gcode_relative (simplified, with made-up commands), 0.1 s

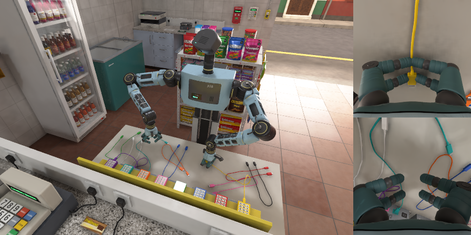R 313 -285 95, 1 0 -100, -59 81 0, 25, tips 19 -21 109, 19 21 109, -19 21 109, -19 -21 109. L 285 113 -11, 0 0 -100, 95 -30 0, 0, tips 19 4 106, 19 -5 106, -19 -13 106, -19 13 106. Base. Camera 1124 197 1013, -75 -28 -61, -35 94 0

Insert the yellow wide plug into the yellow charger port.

T2 G91 G1 X0.4 Y0.8 Z7.0
